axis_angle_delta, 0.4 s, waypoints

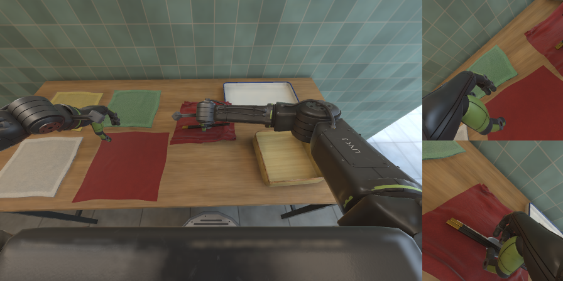R 537 36 25, 1 -1 -100, 100 8 1, 13, tips 17 27 106, 17 67 108, 6 44 74, -10 41 65, -21 39 59. L 421 356 140, 0 0 -100, -100 0 0, 55, tips 15 -12 124, 24 -82 125, 7 -82 125, -10 -40 66, -21 -39 60. Base. Head 0 57. Camera 93 3 585, 54 0 -84, 0 -100 0

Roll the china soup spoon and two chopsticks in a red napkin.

right position: -0.2 -0.5 3.2; thumb: 0.0 0.0 0.0; index: 0.0 0.0 0.0; middle: 0.0 0.0 0.0; ring: 0.0 -0.1 0.1; little: 0.1 0.0 -0.1
left position: 0.0 0.0 0.0; gripper: 5.5; thumb: 0.0 0.0 0.0; index: 0.0 0.0 0.0; middle: 0.0 0.0 0.0; ring: 0.0 0.0 0.0; little: 0.0 0.0 0.0
base: 0.0 0.0 0.0
